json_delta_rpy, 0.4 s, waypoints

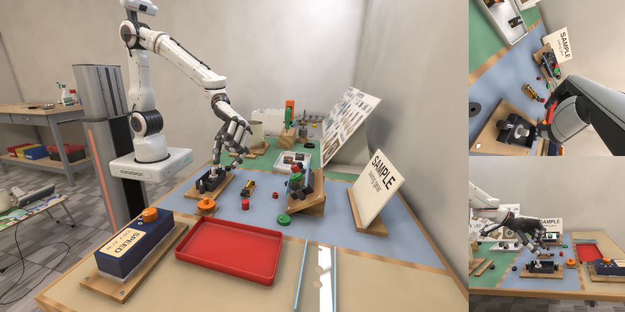R 538 -218 94, -14 -59 -80, 97 -23 -1, 25, tips 21 34 177, 21 98 178, 9 62 105, -14 57 93, -30 55 84. Base. Camera 775 -805 340, -31 89 -34, 95 32 -3

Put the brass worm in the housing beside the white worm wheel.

{"arm": {"position": {"x": 75.0, "y": -43.2, "z": -14.5}, "rotation": {"roll": 24.5, "pitch": -5.8, "yaw": 10.7}, "thumb": {"thumb_x": 0.0, "thumb_y": -0.3, "thumb_z": 0.0}, "index": {"index_x": -0.4, "index_y": 0.0, "index_z": 0.0}, "middle": {"middle_x": -0.2, "middle_y": -0.2, "middle_z": -0.3}, "ring": {"ring_x": -0.1, "ring_y": 0.0, "ring_z": -0.3}, "little": {"little_x": -0.1, "little_y": 0.4, "little_z": -0.2}}, "base": {"forward": -0.2, "left": -0.2, "turn_left": 0.0}}
